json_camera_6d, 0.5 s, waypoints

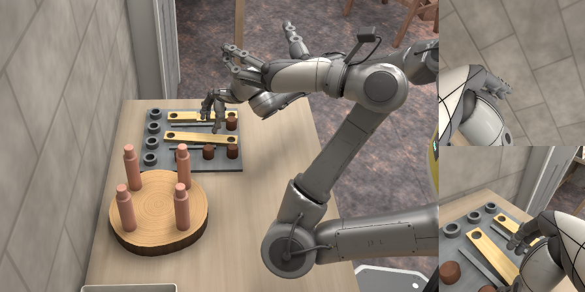R -29 -72 1384, -29 80 53, -34 -60 72, 57, tips 13 14 134, 25 87 135, 7 88 135, -11 43 71. L 70 -192 809, -44 -69 57, 88 -46 13, 104, tips 9 10 133, 25 -112 135, 6 -113 135, -11 -113 131. Camera 1024, 0 -72 -69
{"right": {"position": [-0.029, -0.072, 1.384], "rotation": [-0.895, -0.029, -0.446, -0.341, -0.600, 0.723], "gripper": 0.057, "thumb": [0.013, 0.014, 0.134], "index": [0.025, 0.087, 0.135], "middle": [0.007, 0.088, 0.135], "ring": [-0.011, 0.043, 0.071]}, "left": {"position": [0.070, -0.192, 0.809], "rotation": [-0.172, -0.557, -0.813, 0.881, -0.456, 0.126], "gripper": 0.104, "thumb": [0.009, 0.010, 0.133], "index": [0.025, -0.112, 0.135], "middle": [0.006, -0.113, 0.135], "ring": [-0.011, -0.113, 0.131]}}

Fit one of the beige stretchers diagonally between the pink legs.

{"right": {"position": [-0.001, -0.143, 1.525], "rotation": [-1.000, 0.017, -0.015, -0.022, -0.687, 0.726], "gripper": 0.057, "thumb": [0.013, 0.014, 0.134], "index": [0.025, 0.087, 0.135], "middle": [0.007, 0.087, 0.135], "ring": [-0.011, 0.043, 0.071]}, "left": {"position": [0.070, -0.192, 0.809], "rotation": [-0.171, -0.556, -0.813, 0.881, -0.455, 0.126], "gripper": 0.104, "thumb": [0.009, 0.010, 0.133], "index": [0.025, -0.112, 0.135], "middle": [0.006, -0.113, 0.135], "ring": [-0.011, -0.113, 0.131]}}
